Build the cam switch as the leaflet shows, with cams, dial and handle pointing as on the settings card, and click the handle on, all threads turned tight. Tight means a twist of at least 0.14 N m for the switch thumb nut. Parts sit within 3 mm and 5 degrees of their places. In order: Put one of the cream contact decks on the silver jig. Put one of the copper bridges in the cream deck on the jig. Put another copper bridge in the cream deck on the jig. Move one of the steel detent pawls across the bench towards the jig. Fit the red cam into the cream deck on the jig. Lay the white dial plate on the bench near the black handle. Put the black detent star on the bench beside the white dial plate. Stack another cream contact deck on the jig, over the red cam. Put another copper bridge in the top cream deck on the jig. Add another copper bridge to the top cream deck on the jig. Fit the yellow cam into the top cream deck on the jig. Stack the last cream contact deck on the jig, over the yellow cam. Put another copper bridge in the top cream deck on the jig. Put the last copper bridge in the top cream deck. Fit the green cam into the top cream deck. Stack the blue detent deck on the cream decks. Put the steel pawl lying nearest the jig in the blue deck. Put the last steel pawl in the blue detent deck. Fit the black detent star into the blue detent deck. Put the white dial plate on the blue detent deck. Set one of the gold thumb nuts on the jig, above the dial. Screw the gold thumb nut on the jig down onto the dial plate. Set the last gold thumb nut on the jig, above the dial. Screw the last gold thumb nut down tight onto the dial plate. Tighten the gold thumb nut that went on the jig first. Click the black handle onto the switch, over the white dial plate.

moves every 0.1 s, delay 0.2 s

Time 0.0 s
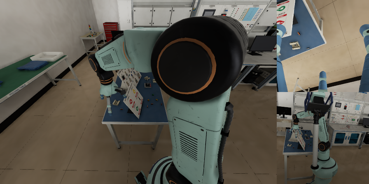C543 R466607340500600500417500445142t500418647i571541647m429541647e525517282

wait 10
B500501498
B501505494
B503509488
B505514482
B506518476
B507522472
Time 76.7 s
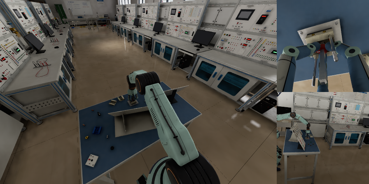C543 R489679410499600498405500531013t500486646i512507646m487508646e515572340

Rt500497500i503502500m497502500
Rt500496500i503502500m497502500
hold
Ri503502500
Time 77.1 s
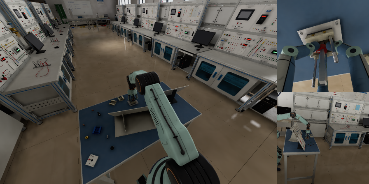C543 R489679410499600498405500531020t500482646i515509647m484509647e515572340

Rt500499500i502501500
R500499500
R500496500
R500493500
hold
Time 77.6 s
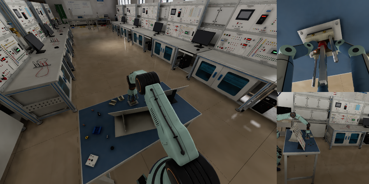C543 R489678410499600498405500531023t500481646i517510647m483510647e515572340

hold
R500500500
hold
R500497500
R500485500
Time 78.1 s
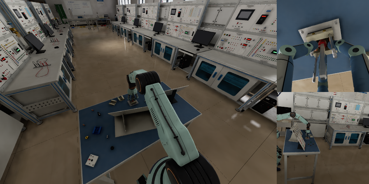C543 R489677410499600498405500531024t500481646i517510647m483510647e515571340

R500472500
R500462499
R498458498t500494500i505503500m495503500
R487458492500498500500t500482500i515509500m485509500
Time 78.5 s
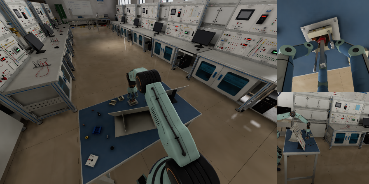C543 R489668410499600499405500531024t500481646i517510647m483510647e516565337

R474463484500496500500t500471500i525514500m475514500
R460476475500494500500m479512500
R452490468499492500500
R450499462499491500500
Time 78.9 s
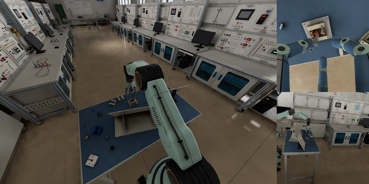C543 R479651404499600499403499526071t500455647i537521647m463521647e512556330

R450500459500491500500t500499500
R453500457500491500500
R456499455500490500500
R460500453500489501500
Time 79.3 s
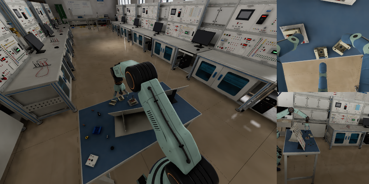C543 R460650389500600499401500514082t500451647i542524647m458524647e502551321

R462500449500489501500
R465500446500489500500
R470500445499489500500
R474500442499489500500
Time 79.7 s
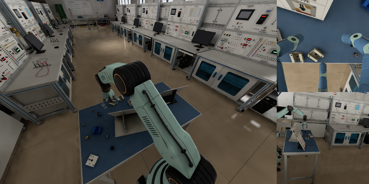C543 R442650367500600500400500498082t500451647i542524647m458524647e495546311

R477499441500489501500
R482500440500489501500
R486500439499489500500
R490501439499489500500
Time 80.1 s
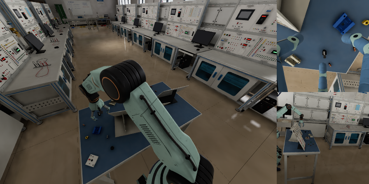C543 R431650342499600500402500481082t500451647i542524647m458524647e492540298

R494502437499489500500
R498506438500490500500
R501512439500491500500
R503521442499491500500
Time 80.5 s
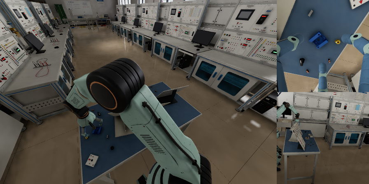C543 R427651311500600501407500463082t500451647i542524647m458524647e492534287

R505530448499491500500
R505541460499492500500
R504548472499493500500
R502544484499495500500
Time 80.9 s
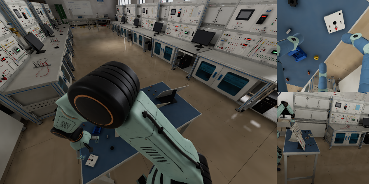C543 R429664289500600500413500452082t500451647i542524647m458524647e486536279

R501532494
R501517499500499500500
hold
hold
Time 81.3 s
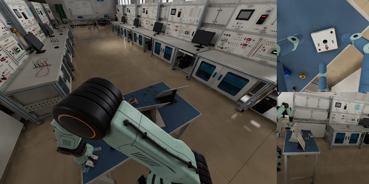C543 R430679284500600500415500448082t500451647i542524647m458524647e478544279

hold
hold
R498509500500501500500
R496516500
R497515500
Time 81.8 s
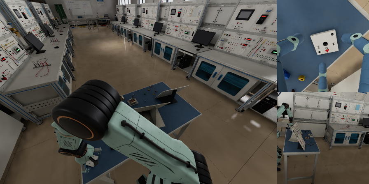C543 R430679285500600500415500447082t500451647i542524647m458524647e477545279

R499509500
R500505500
R500504500
hold
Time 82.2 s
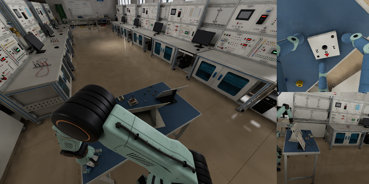C543 R429685285500600500415500448082t500451647i542524647m458524647e475548280

hold
Rt500505500i495498500m504498500
hold
Rt500505500m504498500
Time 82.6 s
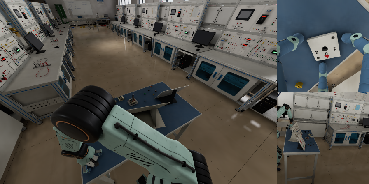C543 R429686285500600500415500448081t500452647i542524647m458524647e474549280

Rt500505500i496497500m504498500
Rt500505500i496497500m504497500
Rt500505500i496497500m504497500
Rt500505500i495498500m504497500
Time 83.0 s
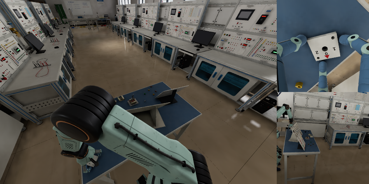C543 R429685285500600500415500448069t500458647i536521647m463521647e474548280

Rt500505500i495498500m505498500
Rt500499500i500500499m501500500
Rt500504499i495496499m506497499
Rt500506498i493495498m507496498
hold
Rt500506499i492496498m507496498
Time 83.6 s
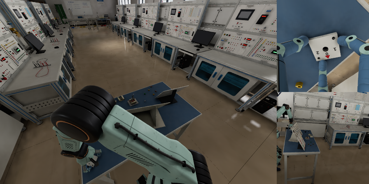C543 R429685285500600500415500448061t500461647i533519646m467519647e475548280

Rt500505500i493496499m507496499
Rt500505499i492496498m508496498
R500499500t500506499i491495498m509495498
R500487501t500507498i489494497m510494497
R498473506t500508498i489493497m511493497
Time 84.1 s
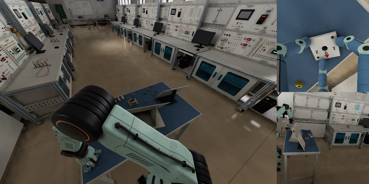C543 R429685284500600500415500448054t500466646i530518646m470518646e475548280

R493468522500501500500t500509497i488493496m512493496
R486472540
R484484552500502500500
R485495558
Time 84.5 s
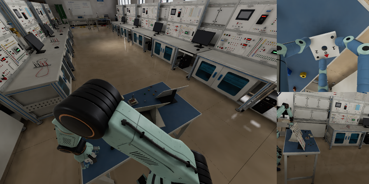C543 R425673294500600500414500449054t500465646i530517646m470517646e480543283

R488500560500501500500
R491500561500502500500
R496500561
R500500562501502500500
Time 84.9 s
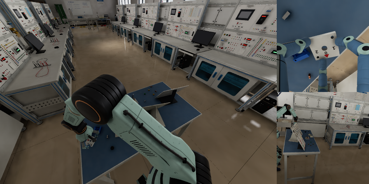C543 R421672316500600499413500451054t500465646i530517646m470517646e480550295

R504500561
R507500560501502500500
R512500559
R516501560501501501500
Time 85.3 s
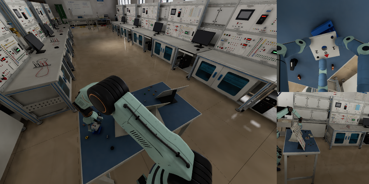C543 R421672343500600499412500453054t500465646i530517646m470517646e481559307

R520501558501502501500
R523502555501502500500
R523512549
R520523539501501500500
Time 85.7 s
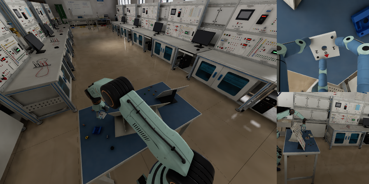C543 R429672369500600499411499455054t500465646i530517646m470517646e485568319

R512527523
R504525508
R500515500
hold
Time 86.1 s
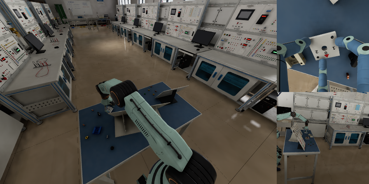C543 R436682383500600500410500456054t500465646i530517646m470517646e487578326

hold
hold
R500500500
R500503500
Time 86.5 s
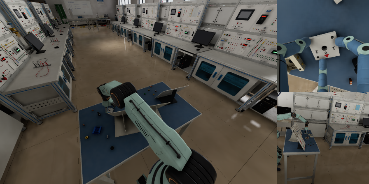C543 R436684383500600500410500456054t500465646i530517646m470517646e487579326

R500505500
R500505500
hold
hold
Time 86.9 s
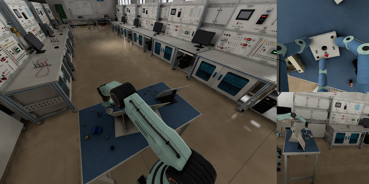C543 R436685383500600500410500456054t500465646i530517646m470517646e486580326

Rt500509498
Rt500502499i495497498m505497498
Rt500492500i505503500m494503500
Rt500487501i511506501m489507501
Rt500486501i513508501m487508501
Rt500488501i509505501m492505501
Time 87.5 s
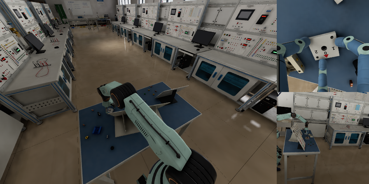C543 R436685383500600500410500456062t500460646i533519646m466519646e486580326

Rt500496500
Rt500501500
hold
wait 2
R500485500
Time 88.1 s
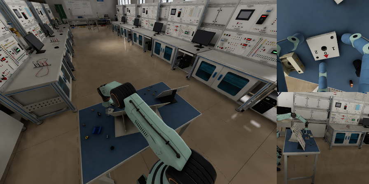C543 R436685383500600500410500456080t500452647i542524647m458524647e487580326

R498472497500501500500t500506500i495497500m505497500
R487472479500504500500t500512500i490494500m510494500
R476481460499508500500t500512500i489494500m510494500
R472490447499510500500t500512500i489494500m511494500
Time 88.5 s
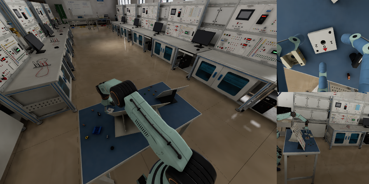C543 R432676376499600500408500460067t500460647i536521647m464521647e486573323

R475497442500512500500t500513500i489494500m511493500
R482500440500514499500t500502499i497498499m503498499
R489500437499515500500t500506499i493496498m507496498
R499500436499515500500t500502499i498499499m502499499
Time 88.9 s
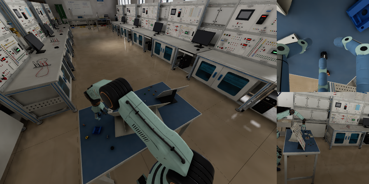C543 R423674351500600501402500479045t500470646i526515647m474515647e481563311

R510500437499515500500t500507499i494496498m507496498
R522500441499515500500t500507499i492496498m508495498
R532499447499515500500t500499500i500500501m500500501
R541500452499515500500t500502500i497498500m503498500
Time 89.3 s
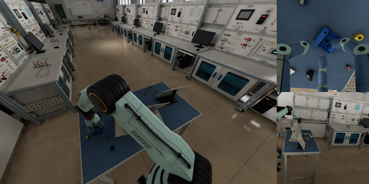C543 R429674325500600501400500502030t500477645i520512645m481511645e482550299

R547500457499514500500t500499501i502501501m499501501
R551502463499512499500t500504500i496498499m504498499
R550505470499511499500t500499501i501501501m498501501
R538510479499508499500
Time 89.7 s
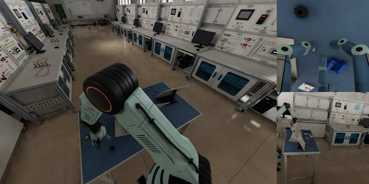C543 R449675307500600501402499522029t500478646i520511645m481511645e490538291

R522514489499504499500
R510511496
R503504499t500499500
R500500500500500500500i501500500
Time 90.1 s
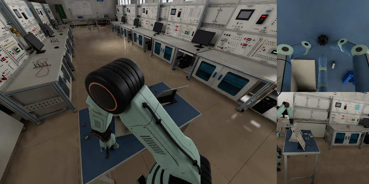C543 R458679302500600500404500527033t500476647i521512646m479512646e491536290

R500500500
hold
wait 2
R498506500
R497512500500501500500
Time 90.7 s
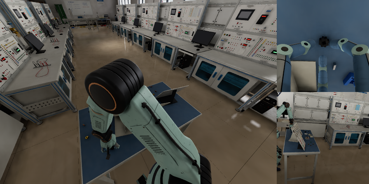C543 R458679302500600500404500527034t500475647i522512646m479512646e491536290

R498515500
R499514500
R500511500
R500505500
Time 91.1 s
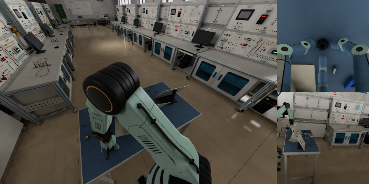C543 R457685302500600500404500528034t500475647i522512646m479512646e487541292

hold
R500501500
Rt500505500i496498500m504498500
hold
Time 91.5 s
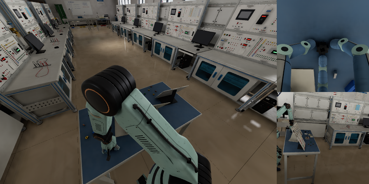C543 R457686302500600500404500528034t500475647i522512646m479512646e486542293

Rt500505500m504498500
Rt500505500i496498500m504498500
Rt500505500i496498500m504498500
Rt500505500i496498500m504498500
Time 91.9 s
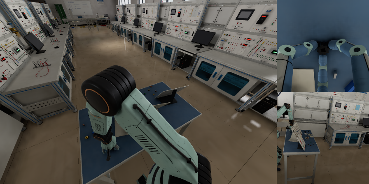C543 R457686302500600500404500528024t500481647i518510646m483510646e486542293

Rt500502499i498498499m503498499
Rt500504497i493496496m507496496
Rt500506496i491495495m509495495
hold
Ri493496497m507496497
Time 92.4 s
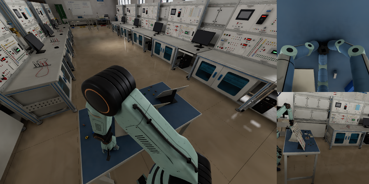C543 R457686302500600500404500528021t500482646i516509646m484509646e486542293

hold
hold
R500486500
R498471502500501500500
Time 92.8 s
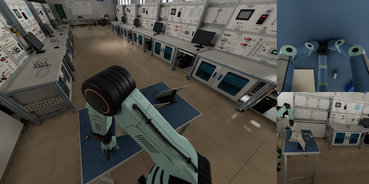C543 R457686302500600500404500528020t500483646i516509646m484509646e486542293

R490461511500503500500
R480459522500505500500
R471468533500506500500
R466479542500507500500
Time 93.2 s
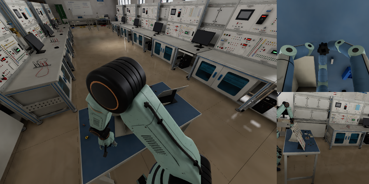C543 R451669309500600500406500533020t500483646i516509646m484509646e494534290

R467490548500508500500
R471496552500509500500
R477499556500509500500
R484500558501509500500
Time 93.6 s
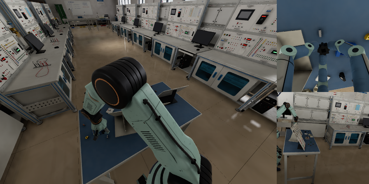C543 R439665327500600499410500543020t500483646i516509646m484509646e491539297

R493500559501509500500
R502500559501509500500
R512501558501509501500
R520501556501509501500
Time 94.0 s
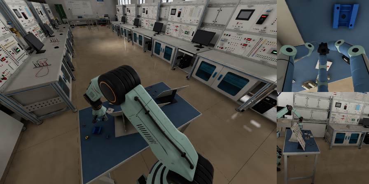C543 R436665352501600499417501555020t500483646i516509646m484509646e489550309

R527501552501509500500
R533502550501509500500t500505498i492495496m508496496
R536508546501508500500
R538517541500507500500
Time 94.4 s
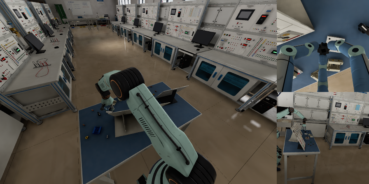C543 R447666376500600499425500566020t500483646i516509646m484509646e495556320

R532529530500506500500
R524538521501505500500
R512535511501503500500
R503527503
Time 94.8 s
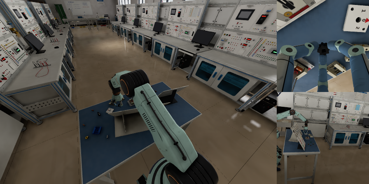C543 R461677390500600499432500573020t500482646i516509646m484509646e500566329

R500515500
hold
hold
hold
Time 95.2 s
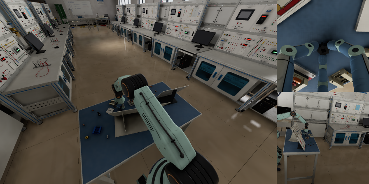C543 R462685391500600500432500574020t500482646i516509646m484509646e499570332

R500501500
R500504500
R500505500
R500503500
R500501500
